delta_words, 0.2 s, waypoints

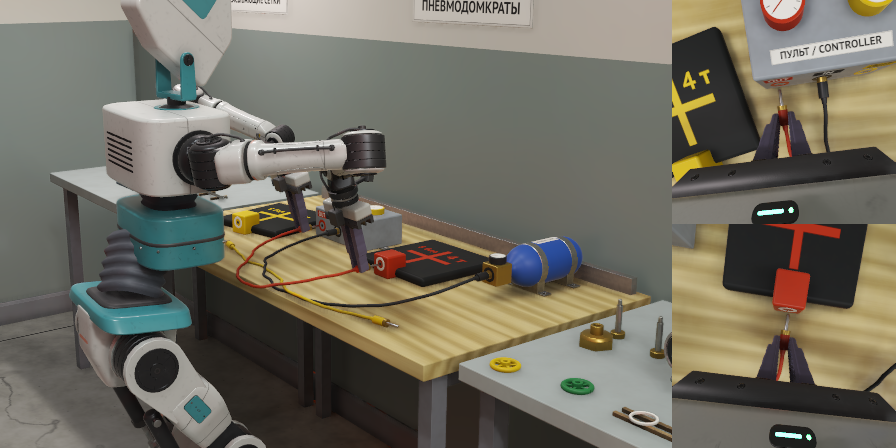R 55 665 2173, 21 97 15, 58 0 -81, 16. L -95 664 2536, 21 97 15, 58 0 -81, 16. Base. Camera 708, 0 25 97, 100 0 0

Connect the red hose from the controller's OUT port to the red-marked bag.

R right 9 away 8 tipaway 1 tipright 1 close 16 L right 10 away 5 tipaway 0 close 16 B500500500
